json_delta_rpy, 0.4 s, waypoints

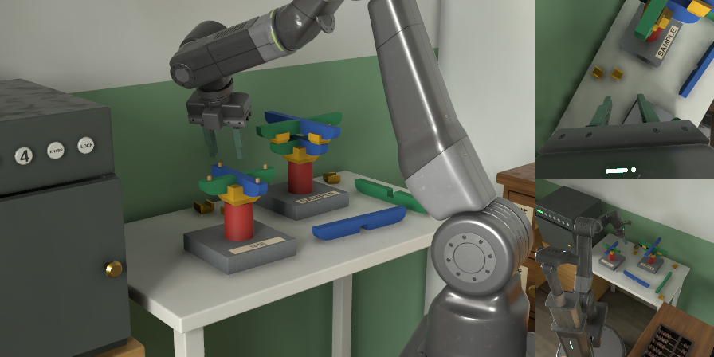R 584 -204 943, 5 -37 -93, -99 -13 0, 46. Base. Camera -103 1054 1310, 41 -87 -28, -90 -43 -1

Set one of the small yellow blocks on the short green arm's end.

{"arm": {"position": {"x": 36.4, "y": -39.9, "z": -56.4}, "rotation": {"roll": 0.1, "pitch": 0.0, "yaw": -25.0}}, "base": {"forward": -0.1, "left": 0.1, "turn_left": 0.0}}
